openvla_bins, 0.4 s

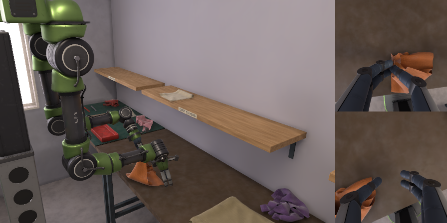R -1 341 1299, 24 89 40, 19 36 -91, 40, tips 0 -29 145, 12 28 147, -12 28 147. L -141 232 1486, 31 85 43, 37 31 -87, 0, tips 0 5 146, 12 -4 147, -12 -6 148. Base. Camera 1607, 0 -94 -33

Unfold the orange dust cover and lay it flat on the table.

104 124 165 116 142 142 80 128 128 128 128 128 128 128 128 128 128 128 128 128 128 128 0 128 128 128 128 128 128 128 128 128 128 128 128
